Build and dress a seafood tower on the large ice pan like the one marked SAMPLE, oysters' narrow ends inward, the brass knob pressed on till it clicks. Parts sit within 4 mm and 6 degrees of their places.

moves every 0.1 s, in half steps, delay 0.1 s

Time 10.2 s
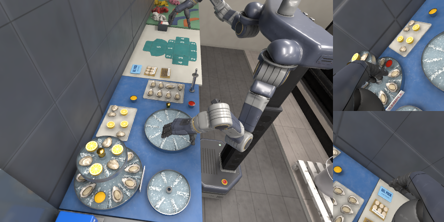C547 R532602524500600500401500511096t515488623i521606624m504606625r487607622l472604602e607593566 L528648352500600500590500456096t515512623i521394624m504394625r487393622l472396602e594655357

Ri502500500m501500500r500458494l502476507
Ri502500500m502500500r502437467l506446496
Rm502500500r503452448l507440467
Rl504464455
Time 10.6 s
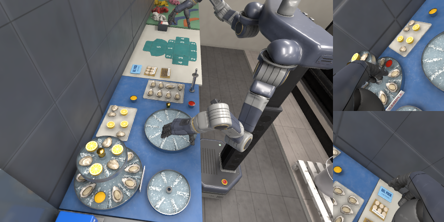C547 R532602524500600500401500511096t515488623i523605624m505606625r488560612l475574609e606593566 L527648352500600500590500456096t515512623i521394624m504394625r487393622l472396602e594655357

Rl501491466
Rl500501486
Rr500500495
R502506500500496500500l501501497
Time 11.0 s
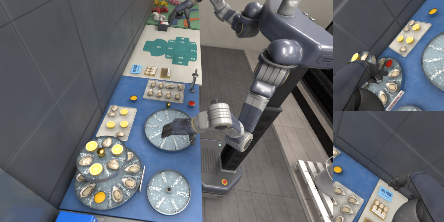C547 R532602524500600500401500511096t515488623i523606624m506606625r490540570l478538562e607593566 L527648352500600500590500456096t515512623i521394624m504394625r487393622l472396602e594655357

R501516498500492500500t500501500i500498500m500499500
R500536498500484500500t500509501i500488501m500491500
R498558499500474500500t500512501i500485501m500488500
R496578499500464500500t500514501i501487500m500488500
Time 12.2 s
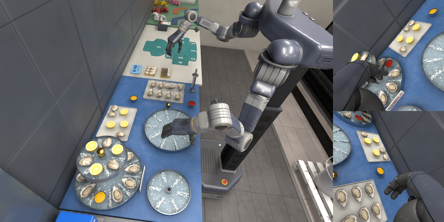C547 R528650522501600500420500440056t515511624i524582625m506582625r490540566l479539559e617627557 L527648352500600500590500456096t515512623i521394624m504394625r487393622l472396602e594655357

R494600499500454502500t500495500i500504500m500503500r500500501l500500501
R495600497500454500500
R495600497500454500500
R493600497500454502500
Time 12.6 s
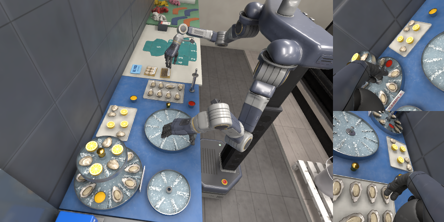C547 R526673522501600499446500416052t515513624i524581625m506581625r490540566l479539560e613633552 L527648352500600500590500456096t515512623i521394624m504394625r487393622l472396602e594655357

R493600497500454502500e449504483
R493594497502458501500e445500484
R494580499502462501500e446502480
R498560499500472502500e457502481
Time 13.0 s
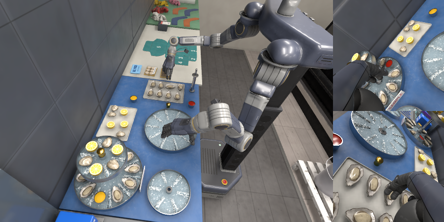C547 R525693521501600500474500404055t515512624i524582625m506582625r490540566l479539560e602635548 L527648352500600500590500456096t515512623i521394624m504394625r487393622l472396602e594655357

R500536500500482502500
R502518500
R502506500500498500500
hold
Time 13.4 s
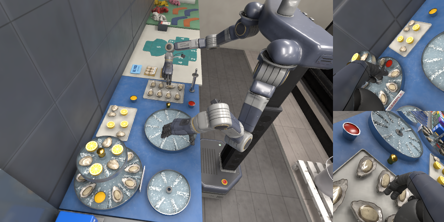C547 R524705521500600500492500400055t515512624i524582625m506582625r490540566l479539560e596635545 L527648352500600500590500456096t515512623i521394624m504394625r487393622l472396602e594655357

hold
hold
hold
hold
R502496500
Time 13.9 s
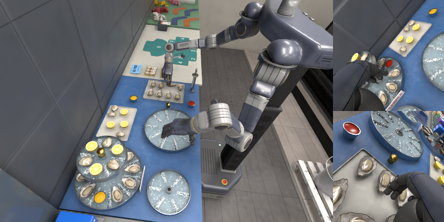C547 R524705521500600500493500400055t515512624i524582625m506582625r490540566l479539560e595635545 L527648352500600500590500456096t515512623i521394624m504394625r487393622l472396602e594655357

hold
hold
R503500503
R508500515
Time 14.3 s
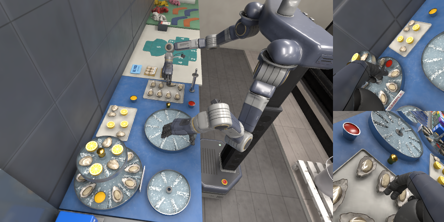C547 R524705521500600500492500400055t515512624i524582625m506582625r490540566l479539560e596635545 L527648352500600500590500456096t515512623i521394624m504394625r487393622l472396602e594655357

R510500526500498500500
R512504532
R511506530
R508502519
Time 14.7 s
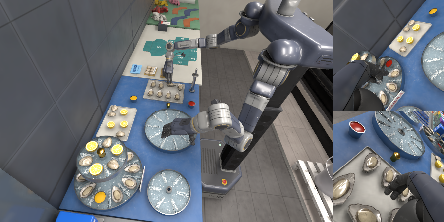C547 R525706526500600500493500400055t515512624i524582625m506582625r490540566l479539560e596635545 L527648352500600500590500456096t515512623i521394624m504394625r487393622l472396602e594655357

hold
hold
hold
R502522500500500502500
R502544500
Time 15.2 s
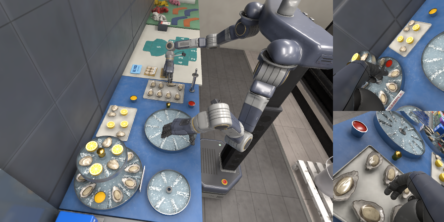C547 R526706528500600500493500400055t515512624i524582625m506582625r490540566l479539560e596635546 L527648352500600500590500456096t515512623i521394624m504394625r487393622l472396602e594655357

R502546500
R500536500
R502526500
R504518499t500505500i500496500m500496500
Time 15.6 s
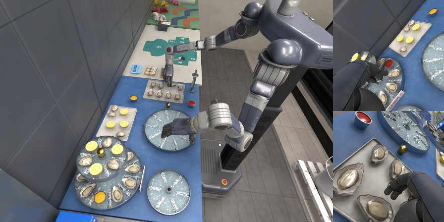C547 R526715528500600500493500400055t515512624i524582625m506582625r490540566l479539560e593637542 L527648352500600500590500456096t515512623i521394624m504394625r487393622l472396602e594655357

R502510500t500506500i500495500
R502504500t500506500i500495500m500495500
Ri500495500m500496500
R501504498i500496500m500496500
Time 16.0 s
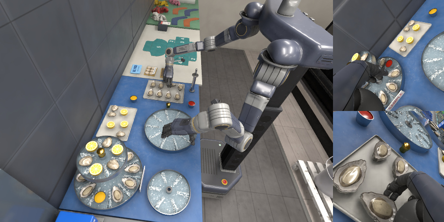C547 R526718529500600500493500400048t515514624i524578625m506578625r490540566l479539560e593637541 L527648352500600500590500456096t515512623i521394624m504394625r487393622l472396602e594655357

Rt500499500i500501500m500496500
Rt500501500i500500501m500501500
Rt500506500i500498500m500499500r500500499l500500499
Rt500511499i500495499m500497499r500500497l500500497
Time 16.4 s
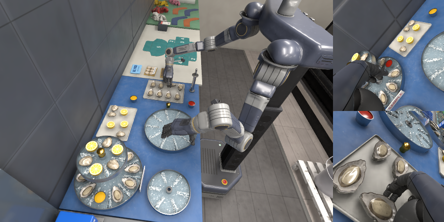C547 R526718528500600501493501400047t516513624i524577625m506575625r490540566l479539560e592637541 L527648352500600500590500456096t515512623i521394624m504394625r487393622l472396602e594655357

Rt500513499i499494499m500495499
R504496499r500500497l501500497
R504486499t500514498i499494499m500496499r500500497
R501468498m500495499r500500497l501501498e510490516
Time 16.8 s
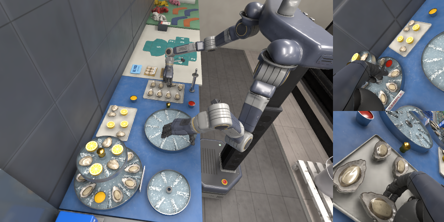C547 R526718528500600501493501400044t516516625i523575625m506574625r490540563l479539557e593637541 L527648352500600500590500456096t515512623i521394624m504394625r487393622l472396602e594655357

R500452490t500512498r500500497l500500498e513486520
R496448472500502500500r500500497l500500498
R489450451500506500500
R481462428500508500500r500501498l500501498
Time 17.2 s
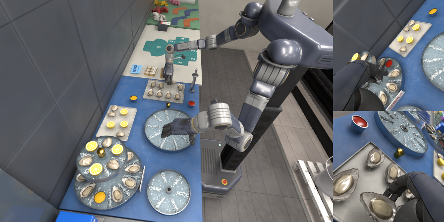C547 R525709525499600500493500400044t515516624i523575625m506574625r491540560l479540554e596636544 L527648352500600500590500456096t515512623i521394624m504394625r487393622l472396602e594655357

R475472411500508500500
R473478402500510500500e478504485
R472482398498510500500r499501499l500501499e474502484
R472484398498510500500e468504479
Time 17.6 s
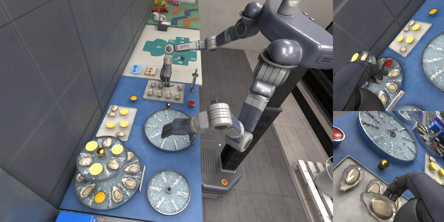C547 R520702507500600501486501401044t515516624i523575625m506574625r491541558l479541552e594637542 L527648352500600500590500456096t515512623i521394624m504394625r487393622l472396602e594655357

R472486398500510500500e465504473
R472488400500510500500r500501499e460502468
R472492400498512500500e459500464
R472496398499512502500e456498461
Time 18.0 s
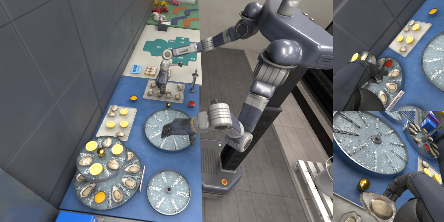C547 R514700487500600501479501402044t515516624i523575625m506574625r490542557l478542551e586638537 L527648352500600500590500456096t515512623i521394624m504394625r487393622l472396602e594655357

R472498398500510502500e453496456
R472498400500510500500e449494448
R472500400498510500500e450492444
R472504398499510502500e450490438
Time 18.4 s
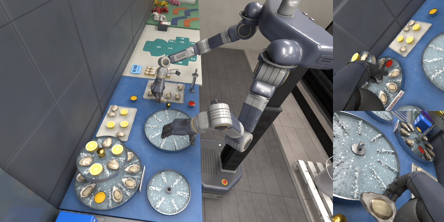C547 R506699461501600501470501404044t515516624i523575625m506574625r490542556l478542551e576637527 L527648352500600500590500456096t515512623i521394624m504394625r487393622l472396602e594655357

R472506400500510502500e453488431
R475506411500510502500e459488430
R478508425499508502500e468488435
R485506446499506502500
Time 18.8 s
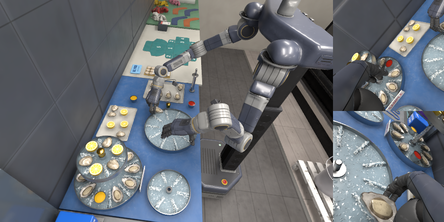C547 R500701439500600501463501407044t515516624i523575625m506574625r490542556l478542551e565634512 L527648352500600500590500456096t515512623i521394624m504394625r487393622l472396602e594655357

R493504469
R497502488500502500500
hold
hold
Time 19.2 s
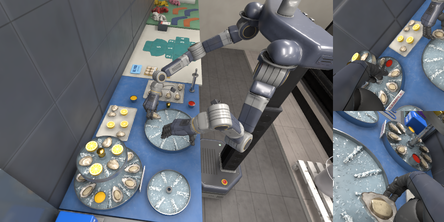C547 R497702430500600500461500408044t515516624i523575625m506574625r490542556l478542551e562632504 L527648352500600500590500456096t515512623i521394624m504394625r487393622l472396602e594655357

hold
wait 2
R503498503
hold
R505498503
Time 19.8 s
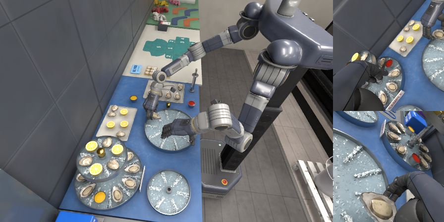C547 R497702430500600500460500408044t515516624i523575625m506574625r490542556l478542551e562632504 L527648352500600500590500456096t515512623i521394624m504394625r487393622l472396602e594655357

hold
hold
hold
R502522501500496500500
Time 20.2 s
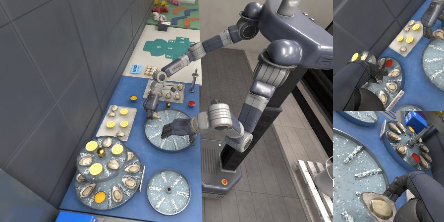C547 R497702430500600500460500408044t515516624i523575625m506574625r490542556l478542551e562633504 L527648352500600500590500456096t515512623i521394624m504394625r487393622l472396602e594655357

R504544501500492500500
R506544499t502512498r500501499
R504532499499498502500
R502520501
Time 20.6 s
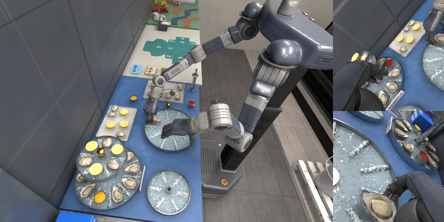C547 R497711430500600500464501407044t516516624i523575625m506574625r490543556l478542551e563635500 L527648352500600500590500456096t515512623i521394624m504394625r487393622l472396602e594655357

R503514503t500509499i500495500m500496499
R502508501t500503500i500498500m500499500
R502502501t500499500i500501500m500501500
Rt500498500i500502500m500502500
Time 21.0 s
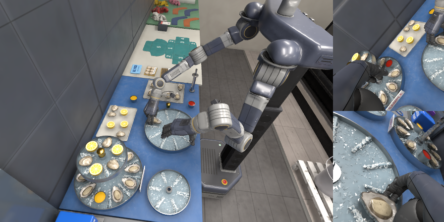C547 R497714430500600500464500407045t517515624i524576626m506575625r490543556l478542551e564636497 L527648352500600500590500456096t515512623i521394624m504394625r487393622l472396602e594655357

Rt500498500i500503500m500503500
hold
Rm500502500r500500501
Rt499505500i500495500m500496500r500497510l501498509
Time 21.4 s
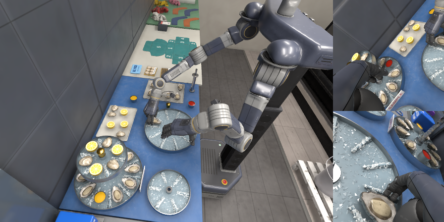C547 R497714430500600500464500407050t516513624i524579626m506578625r490543556l478542551e564636497 L527648352500600500590500456096t515512623i521394624m504394625r487393622l472396602e594655357

Rt499506500m500495500
Ri500494500m500495500
Rt500503500i500498500m500499500l500500501
Rt500508499i499497499m500498499r500500499l500500499
Rt500513499i499495499m500496499r500500497l500500497
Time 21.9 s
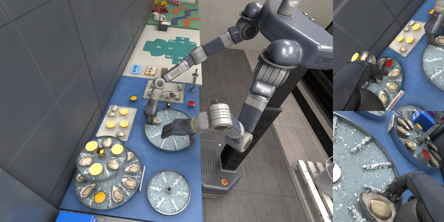C547 R497714430500600500464500407045t516515625i524575626m506575626r490540566l479539560e564636497 L527648352500600500590500456096t515512623i521394624m504394625r487393622l472396602e594655357

Rt501513498
Rt501513498i500493499m500494498r500500497l501500497
Rr500500497
Rl501501498
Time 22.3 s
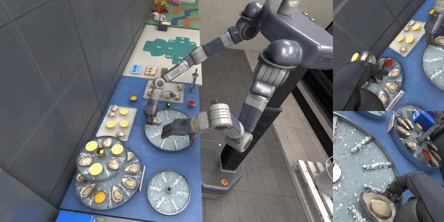C547 R497714430500600500464500407044t516517624i524576626m506575625r490540562l479539556e564636497 L527648352500600500590500456096t515512623i521394624m504394625r487393622l472396602e594655357

Ri499493499m500494499r500500497l500500498
hold
R500498502500498500500r500501497l500500498
R496498501500496500500t501509499i499495499m500496499r500501499
Rt500503500i500498500m500499500r500500501l501500500
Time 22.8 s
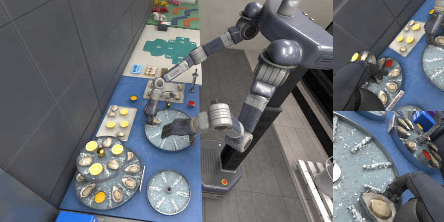C547 R497714430500600500465500406044t516516624i524576625m506575625r490540558l479540553e563636497 L527648352500600500590500456096t515512623i521394624m504394625r487393622l472396602e594655357

Rt500499500i500501500m500501500l500500501
Rt500498500i500502500m500502500
Rt500497500i500503500m500503500
hold
Rt500499500i500502500m500503500r500500502l500500501
Rt499501500r500500503l500500502
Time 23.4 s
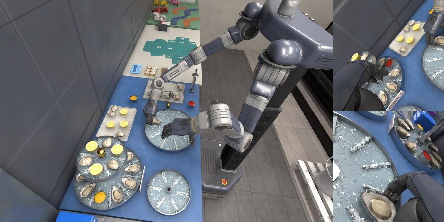C547 R497714430500600500466500406050t516513625i524579626m506578625r491540559l479540554e563635496 L527648352500600500590500456096t515512623i521394624m504394625r487393622l472396602e594655357

Rr500500504
Rr499501503l500500502
Rr499500503
Rr500500502l500500502
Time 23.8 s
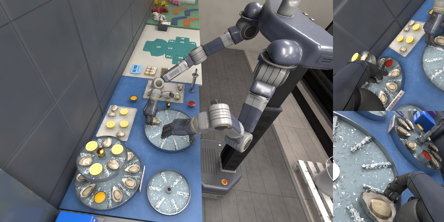C547 R497714430500600500466500406051t515513625i524580626m506580625r491540563l478540556e563635496 L527648352500600500590500456096t515512623i521394624m504394625r487393622l472396602e594655357

Rr500500502
Rl500500502
R503492503
R503482503l501500501
R503468503l501499501
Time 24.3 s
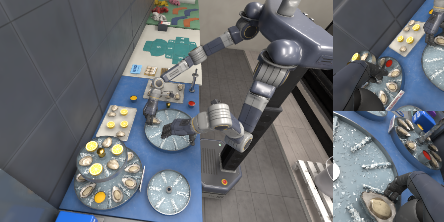C547 R497714430500600500466500406051t515514625i524580626m506580625r490540566l478540559e563635496 L527648352500600500590500456096t515512623i521394624m504394625r487393622l472396602e594655357

R504456507500502500500t500498500i500502500m500502500
R506452525500510500500e502492551
R508456543500516500500i500502500e509494566
R512466567500524500500e524502575
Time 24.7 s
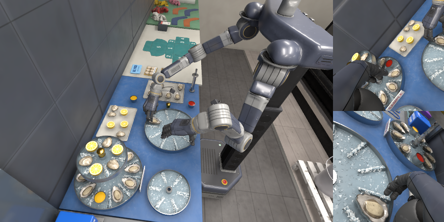C547 R497706431500600500464500407053t515513625i524581626m506581625r490540566l479539560e563634504 L527648352500600500590500456096t515512623i521394624m504394625r487393622l472396602e594655357

R514476585500532498500
R516484595500536498500
R517490599500538500500
R515492599500540500500e559516560
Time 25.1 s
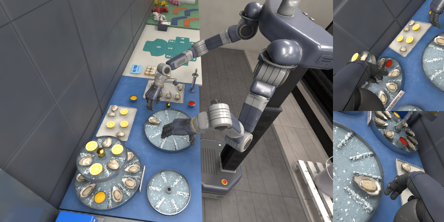C547 R499699450500600500442500418055t515512625i524582626m506582625r490540566l479539560e572636521 L527648352500600500590500456096t515512623i521394624m504394625r487393622l472396602e594655357

R515494599500540500500e559514552
R515498601500538500500
R515500601500538498500
R515504599500540498500
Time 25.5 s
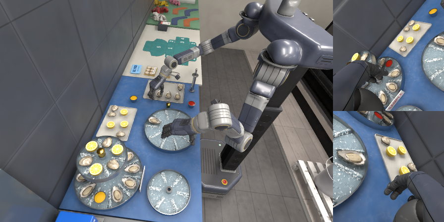C547 R502698469499600500423499437055t515512625i524582626m506582625r490540566l479539560e587640533 L527648352500600500590500456096t515512623i521394624m504394625r487393622l472396602e594655357

R515508599502540500500e557516515
R513510600502538500500
R513514600500538500500
R515516599500538500500
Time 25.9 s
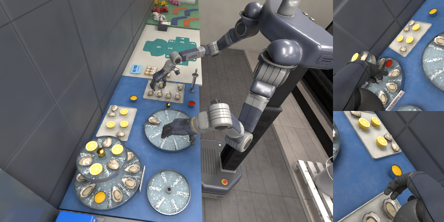C547 R505700495500600500406500467055t515512625i524582626m506582625r490540566l479539560e601645537 L527648352500600500590500456096t515512623i521394624m504394625r487393622l472396602e594655357

R514516595502538500500
R514516585502534500500e528508498
R513514571500528500500
R508510550500518500500
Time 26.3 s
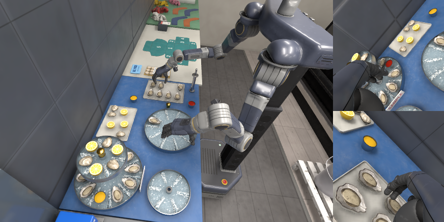C547 R508703515500600500400500495055t515512625i524582626m506582625r490540566l479539560e610648536 L527648352500600500590500456096t515512623i521394624m504394625r487393622l472396602e594655357

R505506530500510500500
R503502514502506500500
hold
R501498498
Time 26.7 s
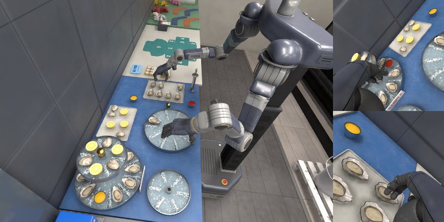C547 R509705523500600500400500505055t515512625i524582626m506582625r490540566l479539560e612649535 L527648352500600500590500456096t515512623i521394624m504394625r487393622l472396602e594655357

hold
hold
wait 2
R501498498
hold
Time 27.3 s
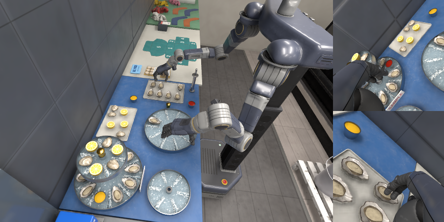C547 R509705523500600500400500505055t515512625i524582626m506582625r490540566l479539560e612649535 L527648352500600500590500456096t515512623i521394624m504394625r487393622l472396602e594655357

hold
R502500500
hold
R504512499498502500500
R505532497498506500500
R505544497500508500500
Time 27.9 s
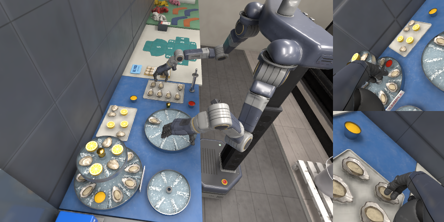C547 R509706523500600500400500506055t515512625i524582626m506582625r490540566l479539560e612649535 L527648352500600500590500456096t515512623i521394624m504394625r487393622l472396602e594655357

R504542499
R502532501
R502522500
R502512500t500505500i500495500m500495500
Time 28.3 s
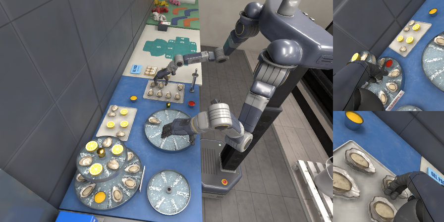C547 R509715522500600500400500509055t515512625i524582626m506582625r490540566l479539560e612652531 L527648352500600500590500456096t515512623i521394624m504394625r487393622l472396602e594655357

R502506500
R502504501t500505500i500495500m500495500
Rt500504500i500495500m500495500
R502500500t500499500i500495500m500495500
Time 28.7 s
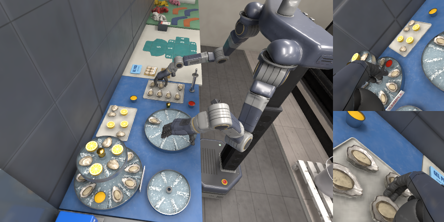C547 R509718522500600500400500509046t515516625i524577626m506577625r490540566l479539560e612652530 L527648352500600500590500456096t515512623i521394624m504394625r487393622l472396602e594655357

R502500500t500502500i500499500m500499500
Rt501508499i499499500m500498499r500500498l500500498
Rt501514498i499497499m500497498r500500497
Ri499496499m500496499r500500497l501500497
